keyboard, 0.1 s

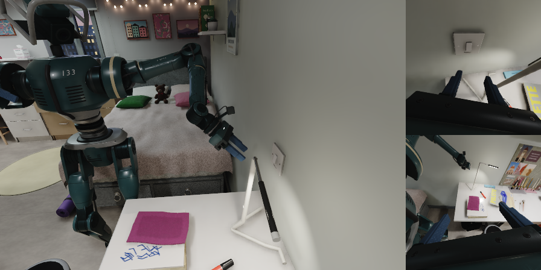R -588 130 521, 87 50 -7, 12 -33 -94, 110. L 123 370 562, 73 65 -23, -31 2 -95, 50. Camera 655, -2 46 89, 100 4 0

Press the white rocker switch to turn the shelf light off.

L> a4 w1 z17
